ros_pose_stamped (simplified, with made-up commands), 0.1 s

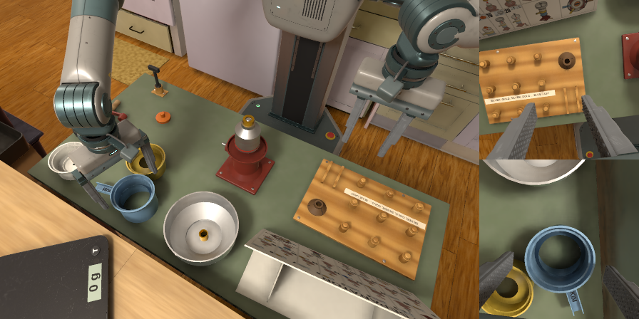R 783 -123 100, 0 0 -100, 97 -25 0, 124. L 511 311 246, 0 0 -100, 1 -100 0, 63. Base. Camera 970 275 716, -51 -28 -82, -50 87 2
right_pose: {position: {x: 0.7829, y: -0.1233, z: 0.1000}, orientation: {x: -0.790, y: -0.613, z: 0.002, w: 0.001}}
right_gripper: {position: 0.1243}
left_pose: {position: {x: 0.5112, y: 0.3107, z: 0.2463}, orientation: {x: -1.000, y: -0.003, z: -0.001, w: 0.002}}
left_gripper: {position: 0.0626}
base: {forward: 0.0000, left: 0.0000, turn_left: 0.000}

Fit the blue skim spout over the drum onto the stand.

right_pose: {position: {x: 0.7837, y: -0.1233, z: 0.0899}, orientation: {x: -0.790, y: -0.613, z: 0.002, w: 0.000}}
left_pose: {position: {x: 0.5114, y: 0.3105, z: 0.2462}, orientation: {x: -1.000, y: -0.003, z: -0.001, w: 0.002}}
base: {forward: 0.0000, left: 0.0001, turn_left: 0.000}
